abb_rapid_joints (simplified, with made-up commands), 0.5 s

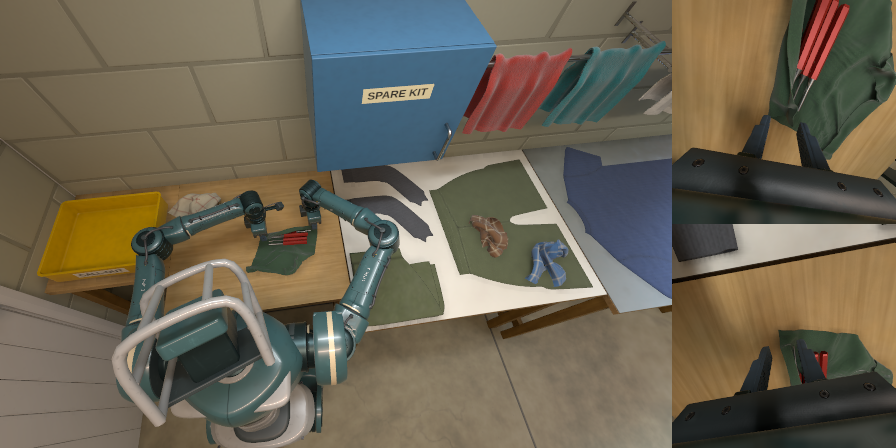R joints 98 34 -107 83 -82 79 -51, 533 -186 51, 1 0 -100, -99 -14 -1, 36. L joints 91 12 -92 80 91 -89 -14, 489 4 68, 0 1 -100, -99 -14 -1, 38. Torso joints 323. Base. Camera -56 -201 1080, 49 -6 -87, -9 -100 2
T_ROB_R: MoveAbsJ [98.5,34.3,-106.7,82.9,-81.7,78.8,-50.9], v10, fine, tool0;
T_ROB_R: g_MoveTo 35.6;
T_ROB_L: MoveAbsJ [90.8,11.9,-91.6,79.9,90.7,-89.0,-14.2], v10, fine, tool0;
T_ROB_L: g_MoveTo 37.7;
Set_torso [323.3];
Set_base [0.0,0.0,0.0];

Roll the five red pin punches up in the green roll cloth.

T_ROB_R: MoveAbsJ [97.3,33.3,-108.9,81.8,-81.6,76.1,-44.5], v50, fine, tool0;
T_ROB_L: MoveAbsJ [89.2,11.1,-93.7,78.6,90.1,-86.8,-21.8], v50, fine, tool0;
